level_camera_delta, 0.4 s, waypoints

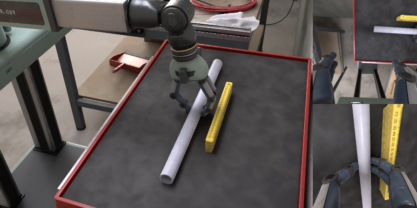R 72 555 682, 18 98 -7, 92 -19 -34, 24, tips 0 -21 145, 12 19 147, -12 19 147. L 86 369 969, 0 100 0, -35 0 -94, 126, tips 0 75 145, 12 -74 147, -12 -74 147. Camera 578, -3 62 78, 100 5 0

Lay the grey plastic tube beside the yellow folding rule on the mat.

R500500499500500500499t500498500i500501500m500501500 L500500500
